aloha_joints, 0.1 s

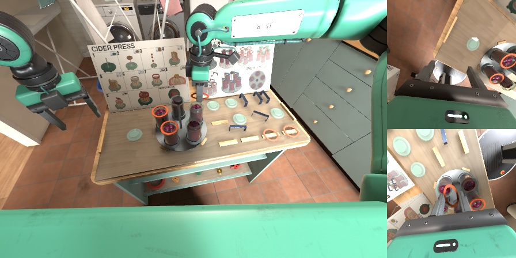R joints 114 22 -104 102 -70 82 -9, 533 -32 206, 0 0 -100, -99 10 0, 35. L joints 110 72 -91 130 107 -100 90, 408 322 227, 0 0 -100, 50 -86 0, 82. Torso joints 557. Camera 129 0 540, 60 -1 -80, -2 -100 0
[1.923, 1.256, -1.581, 2.271, 1.866, -1.748, 1.568, 0.75, 1.981, 0.385, -1.813, 1.773, -1.214, 1.426, -0.151, 0.32, 0.557]

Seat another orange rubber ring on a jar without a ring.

[1.923, 1.256, -1.581, 2.271, 1.865, -1.747, 1.567, 0.75, 1.973, 0.259, -1.792, 1.594, -1.183, 1.463, -0.206, 0.31, 0.558]
